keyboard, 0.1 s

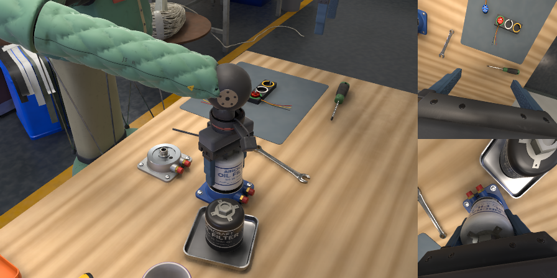R 33 559 620, 0 100 0, -78 0 -63, 75. L 285 336 917, 0 100 0, 46 0 89, 110. Camera 624, 0 61 80, 100 1 0

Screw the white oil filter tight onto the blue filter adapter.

R> e12 x10
